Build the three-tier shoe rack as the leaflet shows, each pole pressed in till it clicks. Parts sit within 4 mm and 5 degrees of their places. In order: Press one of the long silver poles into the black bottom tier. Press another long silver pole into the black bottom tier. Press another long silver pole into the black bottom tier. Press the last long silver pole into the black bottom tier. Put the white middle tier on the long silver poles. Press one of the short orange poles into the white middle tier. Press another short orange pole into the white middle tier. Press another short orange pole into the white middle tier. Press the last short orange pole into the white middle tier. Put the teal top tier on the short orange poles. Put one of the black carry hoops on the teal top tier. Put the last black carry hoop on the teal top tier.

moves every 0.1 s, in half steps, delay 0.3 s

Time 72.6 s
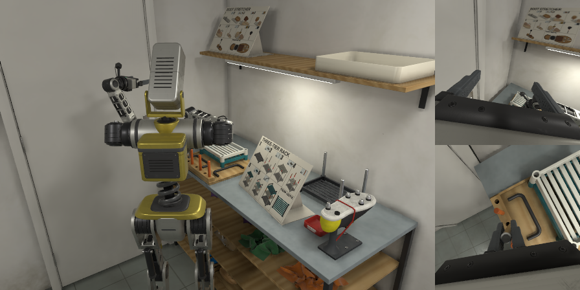C522 R455684719487592538595500532015e509638644 L399584688546507588588507453110e397648644

R598482485499538502500
R596486484498538499500
R595490482498538499500
R596492481500538500500
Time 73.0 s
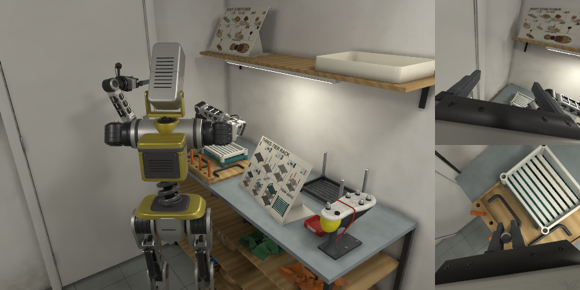C522 R476677717495592539599500512015e525636641 L399584688546507588588507453110e397648644

R597494479500536500500
R596496478500536500500
R594496477500538500500e546496473
R594498474498538499500e545492470
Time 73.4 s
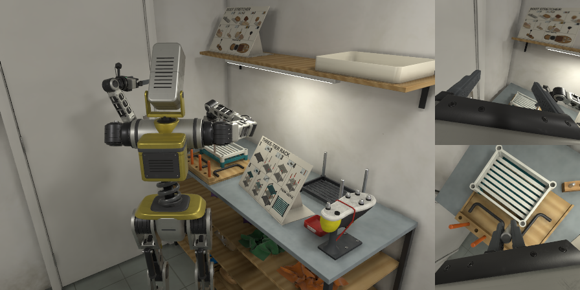C522 R499674712508592539598500480015e540637635 L399584688546507588588507453110e397648644

R595498472498538499500e544492469
R594496471500538500500
R594494471500538500500
R592494470500538500500
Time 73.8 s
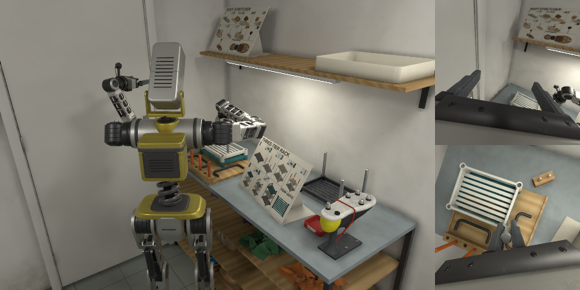C522 R519674707518592535589500454015e550636628 L399584688546507588588507453110e397648644

R592494467498538499500
R592490464500538500500
R590486460500538500500
R587486458500538500500
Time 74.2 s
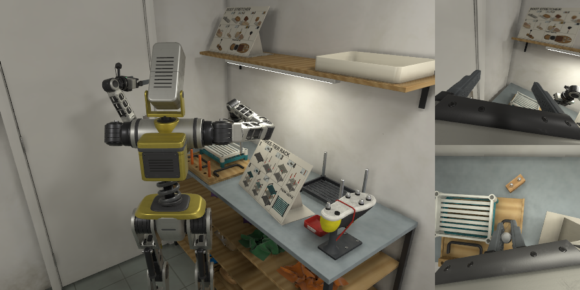C522 R539673700527592529573500431015e558635621 L399584688546507588588507453110e397648644

R585486456498538499500e528482469
R585486453498538499500
R583486449500538500500
R581490445500538500500
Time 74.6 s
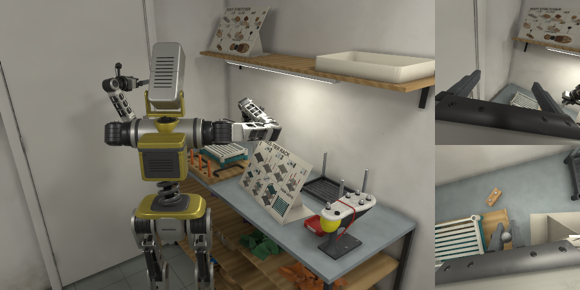C522 R556670693533592521553501415015e563634615 L399584688546507588588507453110e397648644

R578492443500538500500
R574498439500538500500
R572502435500538500500
R568506429498538499500
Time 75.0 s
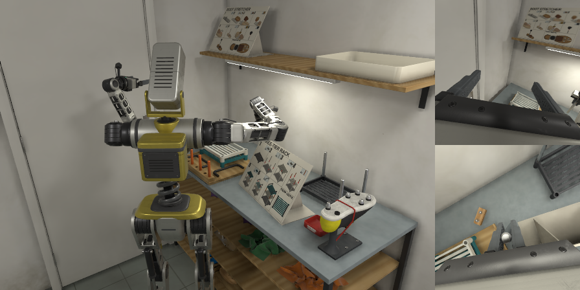C522 R576667681538592510524500403015e570630605 L399584688546507588588507453110e397648644

R565508427498536499500
R559512425500536500500
R554514422500538500500
R550518417500538500500
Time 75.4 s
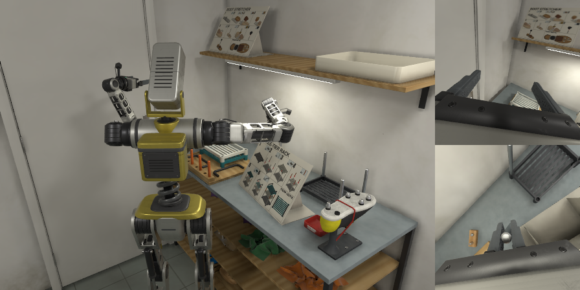C522 R589668668539592500500500400015e574629597 L399584688546507588588507453110e397648644

R547524414500536500500
R542538415500532500500
R536550421500526500500
R524560442499518502500
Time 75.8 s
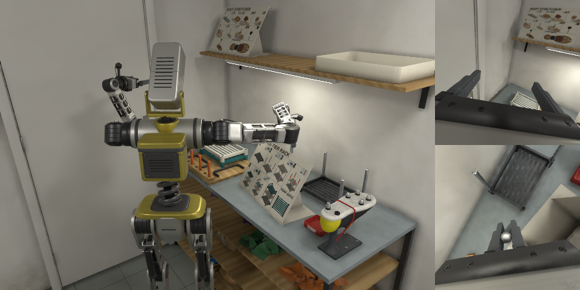C522 R601671651538592489472500404015e577625585 L399584688546507588588507453110e397648644

R514560467
R506544487500502500500
R501522496
R500508500
